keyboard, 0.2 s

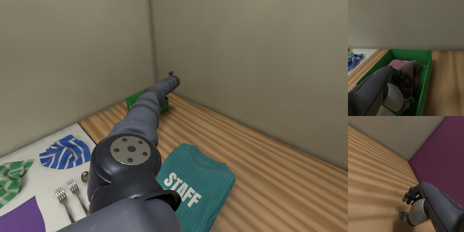R 474 529 -203, 24 97 8, 91 -26 32, 22, tips 15 28 124, 21 66 125, 4 66 125, -12 66 121, -28 68 110. L -105 524 825, 0 94 35, 100 0 -2, 36, tips 15 -21 124, 21 -72 125, 3 -72 125, -12 -73 122, -27 -75 109. Base. Head 63 39. Camera 601, 0 63 78, 100 0 0

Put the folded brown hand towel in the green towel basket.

L> x1 middle 1 -1 1 ring 0 1 0
